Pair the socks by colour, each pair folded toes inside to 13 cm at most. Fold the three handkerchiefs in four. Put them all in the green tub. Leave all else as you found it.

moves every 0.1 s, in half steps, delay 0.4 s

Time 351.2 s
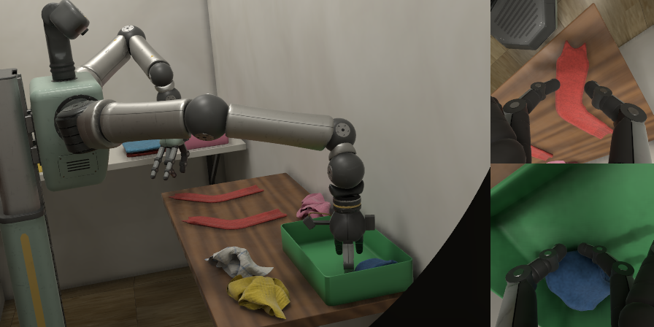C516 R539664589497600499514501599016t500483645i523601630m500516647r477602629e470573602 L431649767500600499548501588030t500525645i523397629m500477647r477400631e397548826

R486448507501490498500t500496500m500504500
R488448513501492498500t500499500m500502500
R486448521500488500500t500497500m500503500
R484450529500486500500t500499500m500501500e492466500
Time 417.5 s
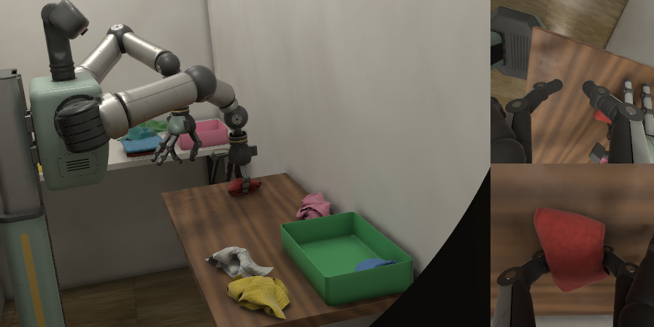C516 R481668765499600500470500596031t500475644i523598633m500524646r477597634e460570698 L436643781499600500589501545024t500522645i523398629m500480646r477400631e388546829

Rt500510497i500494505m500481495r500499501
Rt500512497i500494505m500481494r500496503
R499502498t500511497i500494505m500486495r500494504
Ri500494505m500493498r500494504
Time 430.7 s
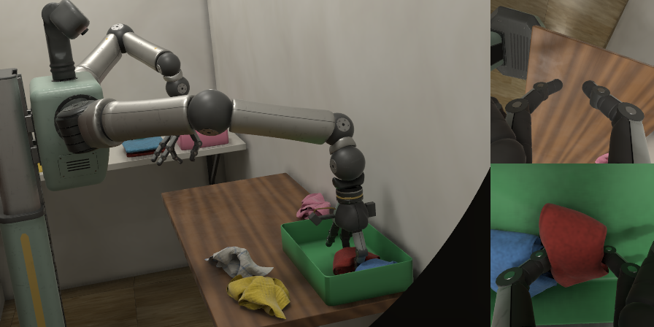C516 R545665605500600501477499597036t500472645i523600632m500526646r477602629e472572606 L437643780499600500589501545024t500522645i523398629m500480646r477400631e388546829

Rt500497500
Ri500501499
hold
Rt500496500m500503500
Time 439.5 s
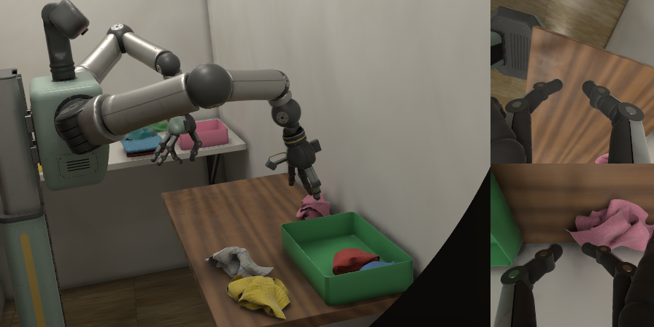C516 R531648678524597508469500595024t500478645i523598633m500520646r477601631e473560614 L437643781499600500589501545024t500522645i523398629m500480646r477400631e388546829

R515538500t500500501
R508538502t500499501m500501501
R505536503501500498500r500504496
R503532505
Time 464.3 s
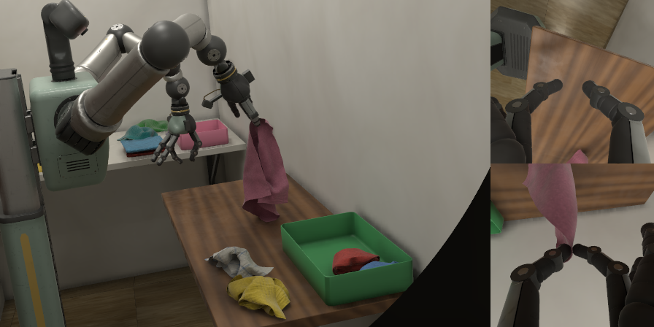C516 R494599696539588529467484593000t500490644i523586641m500508645r477590639e455533603 L437643781499600500589501545024t500522645i523398629m500480646r477400631e388546829

R485540542498500506500
R485540542496500507500e521502555
R485542542496498507500e520502557
R485542542498498508500
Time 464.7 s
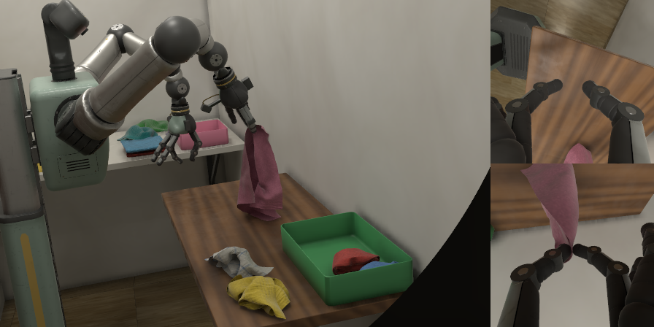C516 R492606706534590527467484593000t500490644i523586641m500508645r477590639e460532614 L437643781499600500589501545024t500522645i523398629m500480646r477400631e388546829

R485542542498500508500
R485544542496500507500
R485544542496500507500
R485546542496500509500
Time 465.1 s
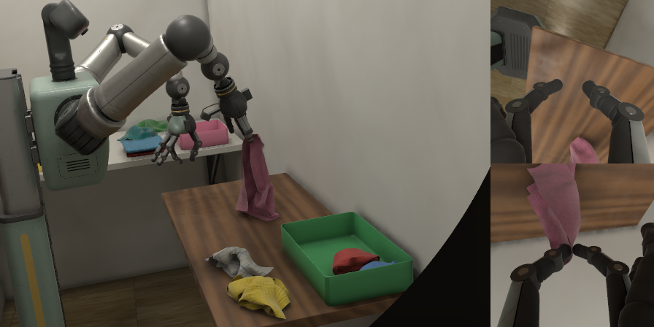C516 R489615715528593525468485593000t500490644i523586641m500508645r477590639e464533625 L437643781499600500589501545024t500522645i523398629m500480646r477400631e388546829

R485548542496498509500
R485548542496498509500e512522559
R486546540496500507500e508522556
R486544538496500507500e509526554
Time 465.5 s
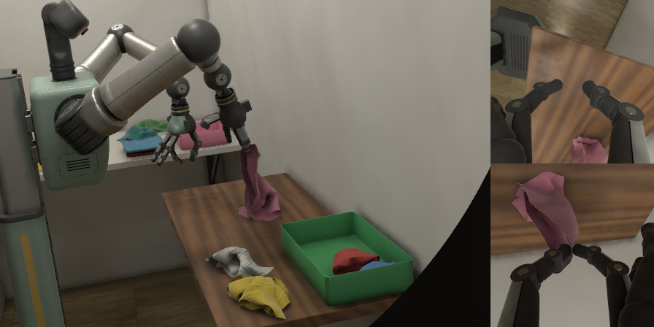C516 R486626725522595522469486594000t500490644i523586641m500508645r477590639e469537638 L437643781499600500589501545024t500522645i523398629m500480646r477400631e388546829

R487544536497500510500e510528550
R487540534498500508500
R488538532497498505500
R488536532497498505500
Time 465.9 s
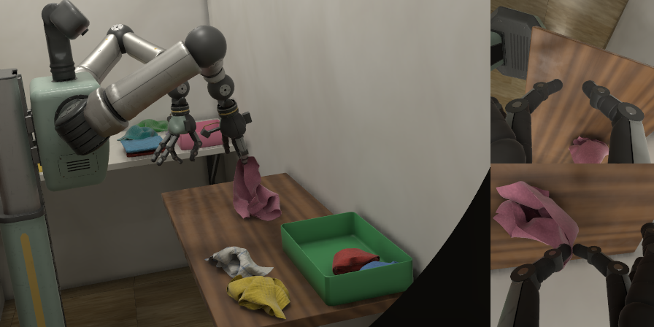C516 R483636734516597518469487594000t500490644i523586641m500508645r477590639e471542651 L437643781499600500589501545024t500522645i523398629m500480646r477400631e388546829

R488534532497500505500
R491530529
R491530527499500504500
R492528525499500504500
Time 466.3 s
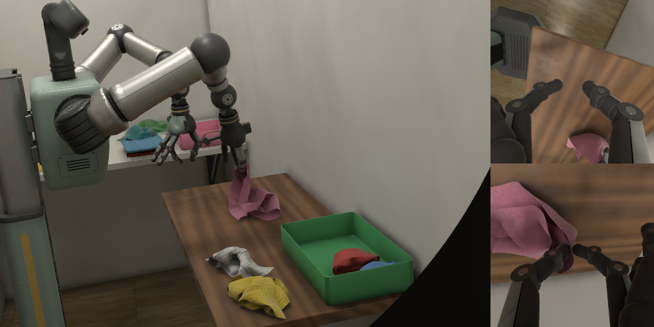C516 R480645742510598515469488594000t500490644i523586641m500508645r477590639e472548661 L437643781499600500589501545024t500522645i523398629m500480646r477400631e388546829

R490526524497500503500
R490524522
R491524520498500501500
R493520519497500503500
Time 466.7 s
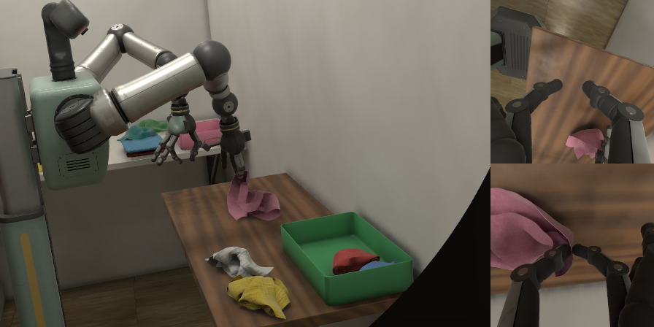C516 R479652748507599514470489595000t500490644i523586641m500508645r477590639e472553669 L437643781499600500589501545024t500522645i523398629m500480646r477400631e388546829

R494518517
R492518516499500502500
R492516514499498502500
R495514513
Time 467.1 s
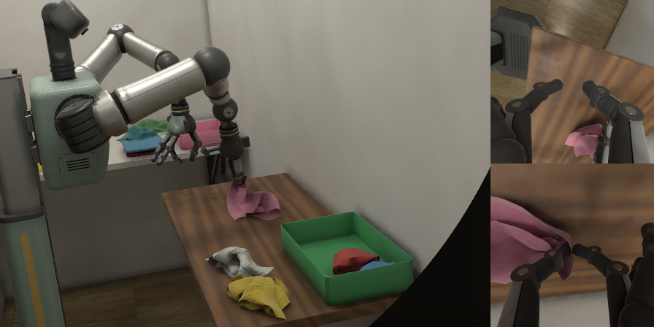C516 R477657753505599511470491595000t500490644i523586641m500508645r477590639e470557676 L436643781499600500589501545024t500522645i523398629m500480646r477400631e388546829

R495512511498500501500
R497506505
hold
hold
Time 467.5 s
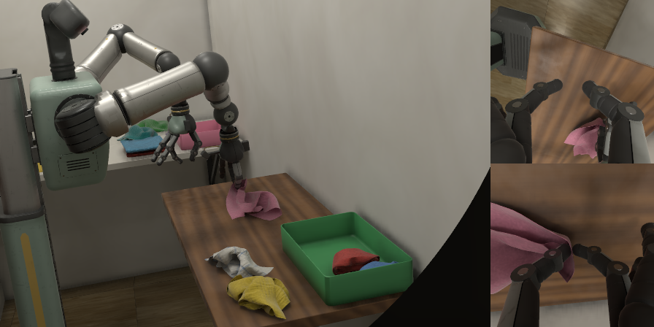C516 R476662757503599510469491595000t500490644i523586641m500508645r477590639e469560681 L437643781499600500589501545024t500522645i523398629m500480646r477400631e388546829

hold
hold
R498502499
R498506501m500497499r500504497
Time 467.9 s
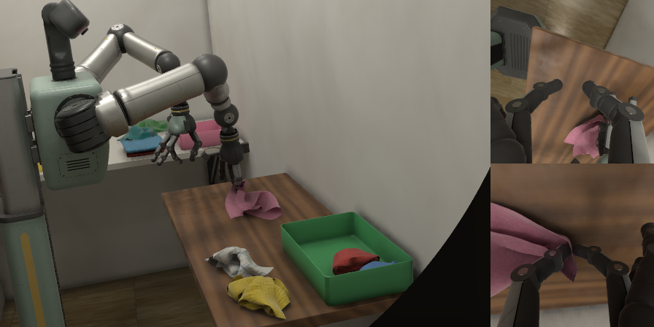C516 R476662758503600509470492595000t500490644i523586641m500508645r477590639e468561683 L437643781499600500589501545024t500522645i523398629m500480646r477400631e388546829

R497506503t500501499i500504497m500499500
R497504503t500498500i500511492m500502501r500510492
R498500501t500493501i500513491m500507502r500509493
R498498501t500496501i500510493m500505502
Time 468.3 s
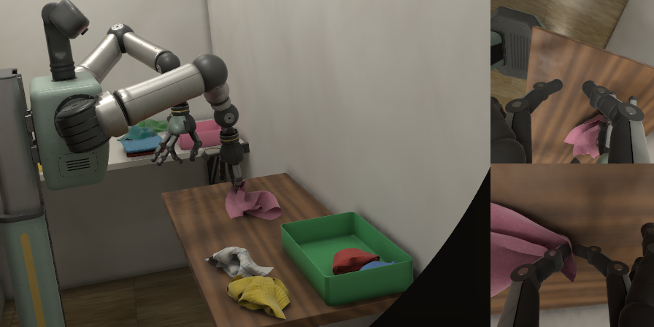C516 R475663758503600509470492595000t500490644i523586641m500508645r477590639e468562683 L437643781499600500589501545024t500522645i523398629m500480646r477400631e388546829

R497496503t500494501i500507495m500506501
R495496505t500493500m500507500r500504497e494496509
Ri500502498r500504497
Rr500504496
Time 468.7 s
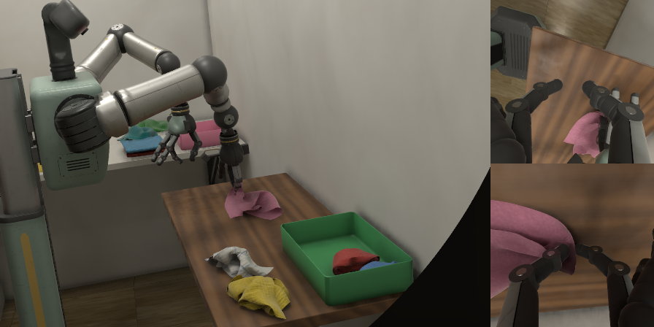C516 R475664759503600509470492595008t500486645i523599632m500512647r477596635e468562684 L437643781499600500589501545024t500522645i523398629m500480646r477400631e388546829

Rr500504497
Rr500504496
Rr500504497
hold
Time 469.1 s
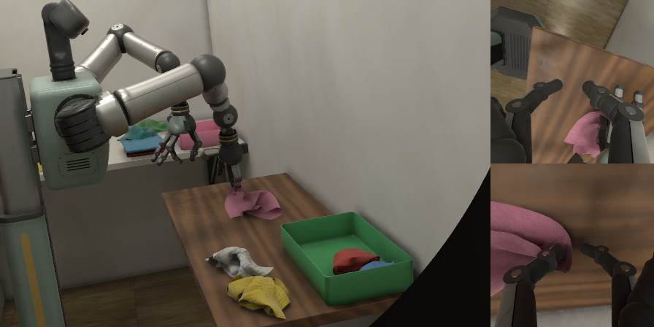C516 R475663760503600509470492595021t500480645i523602630m500518647r477599632e467562685 L436643781499600500589501545024t500522645i523398629m500480646r477400631e388546829

R499492498
R499486498500498500500
R499478498
R499474498500496500500
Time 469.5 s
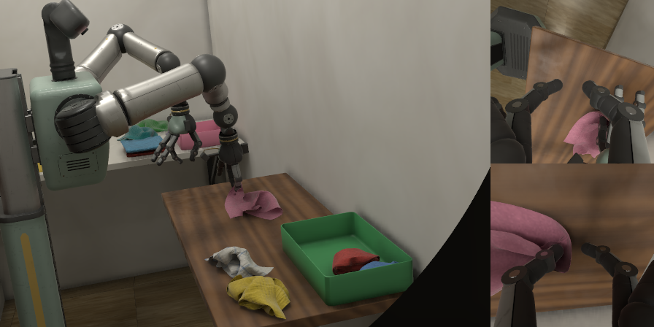C516 R475663760503600509470492595022t500479645i523602629m500519647r477603629e467562685 L437643781499600500589501545024t500522645i523398629m500480646r477400631e388546829

R499472498
R499472498500496500500
R499472498498494499500
R499472496498494499500
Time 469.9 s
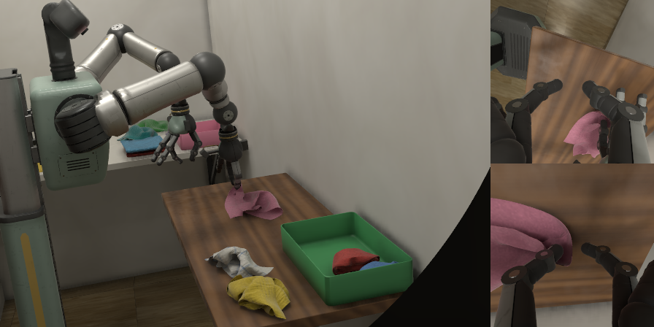C516 R475659760503600509468492594022t500479645i523602629m500519647r477601630e467559685 L437643781499600500589501545024t500522645i523398629m500480646r477400631e388546829

R500476494498492499500t500499500m500501500
R500482492498484499500
R503486482496476499500
R504488470496472501500 L499498498500502500500
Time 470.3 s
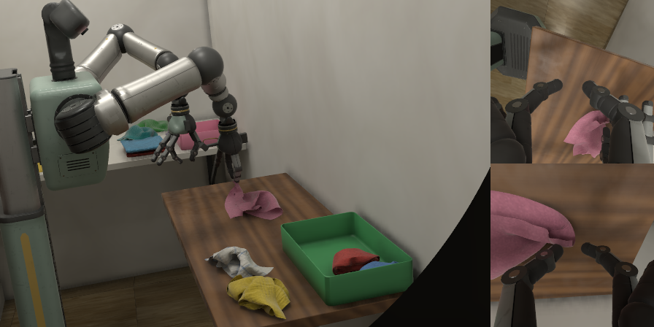C516 R475654760502600508465493593022t500479645i523602629m500519647r477601630e466556684 L437643781499600500589501545024t500522645i523398629m500480646r477400631e388546829

R505488456496468501500e503474474 L501498498500506500500
R506488444496466499500 L503498497500510500500
R506488436496466499500 L505498495500512500500
R506490429496464499500 L508500494500512500500
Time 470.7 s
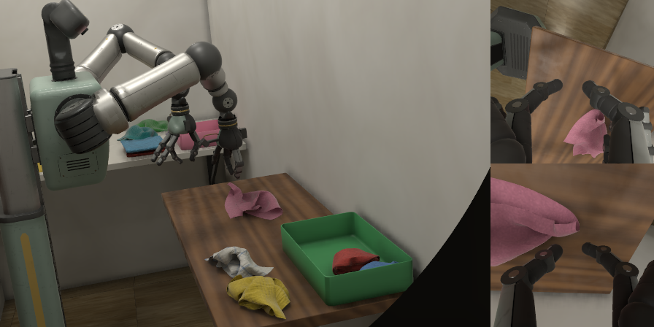C516 R475651757501600506450496587024t500478645i523602629m500520647r477601630e466552682 L436643781499600499589501545024t500522645i523398629m500480646r477400631e388546829

R509494426496464499500 L512502493502514501500
R508494428494464500500 L517502492502514499500
R505494433494466500500 L521504491501514498500
R502496443496466499500 L525504492500514500500
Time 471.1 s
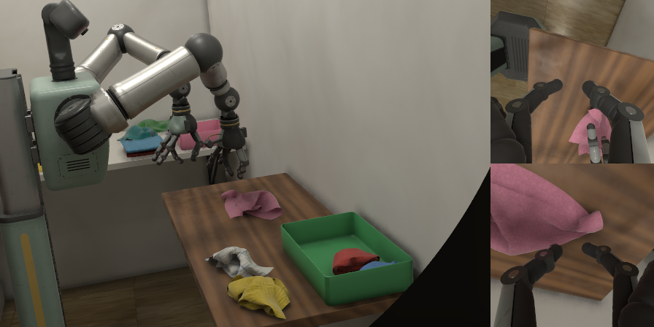C516 R477649743501600504429498570024t500478645i523602629m500520647r477601630e468546672 L438643780499600499593501537024t500522645i523398629m500480646r477400631e389546829

R502498451498470499500e499482471 L527504491500514500500
R501500455498474499500 L530504489500514500500
R500502461500478500500 L532504488500514500500
R499504463500480500500 L534504488500512500500
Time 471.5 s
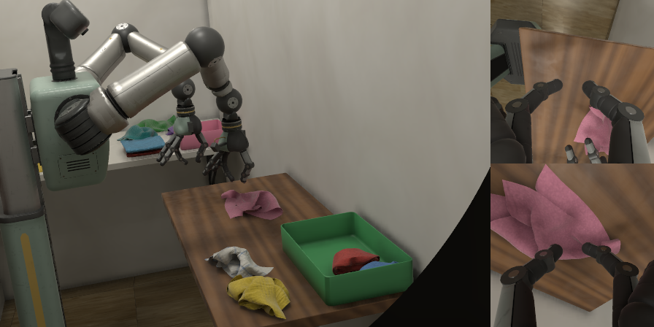C516 R478648730501600500413500549024t500478645i523602629m500520647r477601630e469542662 L443645779499600500596501527024t500522645i523398629m500480646r477400631e394545826

R500504467500482500500 L534504488501512498500
R500506469500482500500 L534506488501512498500
R499508471500482500500 L534506488500512500500
R496508474500482500500 L534506488500512500500
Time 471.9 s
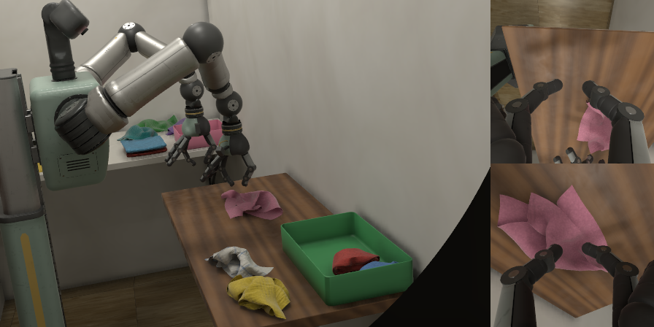C516 R479649721501600500406501533024t500478645i523602629m500520647r477601630e469539656 L450646777498600500598502517024t500522645i523398629m500480646r477400631e400545823

R498508477500484500500 L534504488501510498500e529498476
R497508479500486500500 L534504490501510498500e527498476
R497508481500486500500 L529504491500508500500
R496508484500488500500 L525504490500508500500
